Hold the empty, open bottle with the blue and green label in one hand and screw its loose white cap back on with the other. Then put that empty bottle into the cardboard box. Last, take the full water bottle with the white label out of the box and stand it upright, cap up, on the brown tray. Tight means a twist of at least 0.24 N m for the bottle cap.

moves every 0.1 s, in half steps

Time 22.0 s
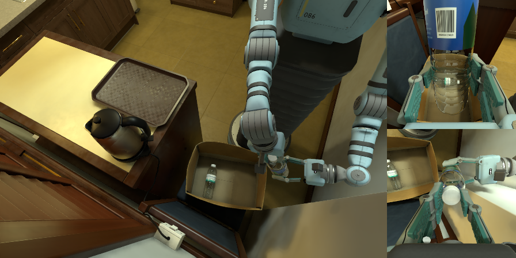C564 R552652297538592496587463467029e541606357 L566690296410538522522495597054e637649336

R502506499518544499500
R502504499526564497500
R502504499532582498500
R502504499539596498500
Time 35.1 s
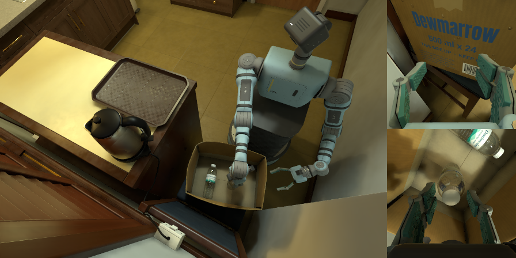C564 R533761299501600500466500594056e543708358 L593785300411541482480500598083e672759364

hold
R498492501498498501500
R491482498497494503526
R471484491491484504500
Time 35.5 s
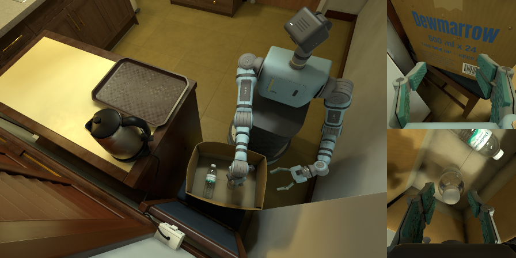C564 R532759299500600499465501594059e543709358 L593785300411541482480500598083e672759364

R447498487485470506500
R420524488479454514500
R403548494476442521500
R403568509482436525500
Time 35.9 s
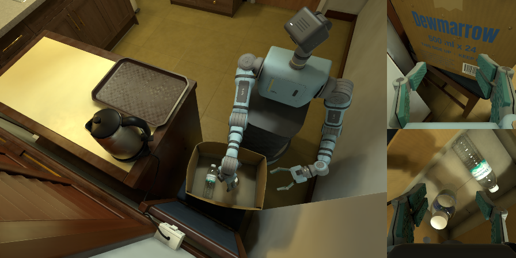C564 R517763296494599484437509577082e537718362 L593785300411541482480500598083e672759364

R413580523487432530500
R437584535494434531500
R459586542499438527500
R479572539501452520500
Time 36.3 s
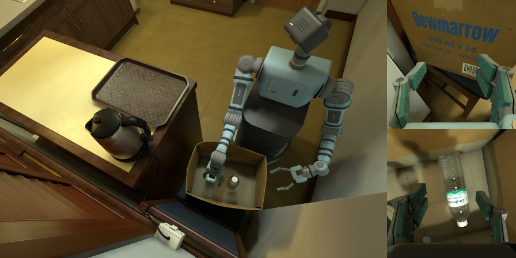C564 R503780303486595473407496538082e534735373 L593785300411541482480500598083e672759364

R493548527502470514500
R500524515502484506500
hold
hold
